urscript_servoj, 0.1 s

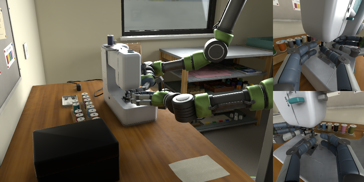R joints 23 10 67 80 -102 -10, 593 -192 106, 75 65 -15, 65 -76 0, 11, tips 0 -15 145, 12 13 146, -12 13 147. L joints -19 5 72 94 -58 -10, 589 -100 115, 80 -60 -9, -60 -80 0, 8, tips 0 13 146, 12 -12 147, -12 -12 147. Torso joints 629. Base. Camera 721 726 433, -16 -93 -34, -99 17 0
servoj([0.4085, 0.1724, 1.1627, 1.3923, -1.7888, -0.1727]) # right
rq_move(234) # right
set_thumb([0.000, -0.015, 0.145]) # right
set_index([0.012, 0.013, 0.146]) # right
set_middle([-0.012, 0.013, 0.147]) # right
servoj([-0.3366, 0.0865, 1.2532, 1.6368, -1.0091, -0.1788]) # left
rq_move(238) # left
set_thumb([0.000, 0.013, 0.146]) # left
set_index([0.012, -0.012, 0.147]) # left
set_middle([-0.012, -0.012, 0.147]) # left
set_torso([0.629])
set_base([0.000, 0.000, 0.0000])

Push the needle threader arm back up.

rq_move(233) # right
set_thumb([0.000, -0.014, 0.146]) # right
set_index([0.012, 0.014, 0.147]) # right
set_middle([-0.012, 0.014, 0.147]) # right
servoj([-0.3364, 0.0813, 1.2570, 1.6378, -1.0090, -0.1806]) # left
rq_move(214) # left
set_thumb([0.000, 0.019, 0.146]) # left
set_index([0.012, -0.018, 0.147]) # left
set_middle([-0.012, -0.018, 0.147]) # left
set_base([0.000, 0.000, 0.0001])
